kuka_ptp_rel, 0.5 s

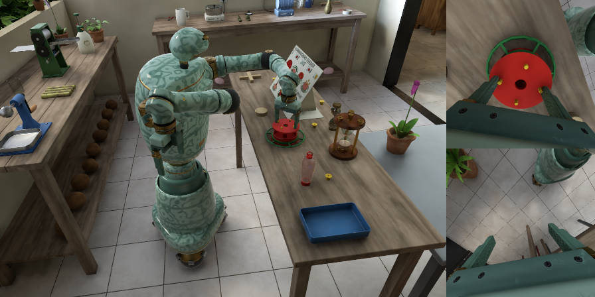R joints 114 -13 63 121 11 138 12, 307 -454 242, 0 0 -100, 0 100 0, 110. L joints 107 33 -93 94 -121 110 -79, 540 151 87, 0 1 -100, -97 24 0, 89. Torso joints 234. Base. Camera 807 -1085 845, -36 73 -58, 91 41 -5

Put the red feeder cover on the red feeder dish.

L: PTP_REL {A1 -1.24, A2 0.00, A3 -0.17, A4 0.33, A5 -0.55, A6 -1.10, A7 0.88}
L: GRIP(82.8)
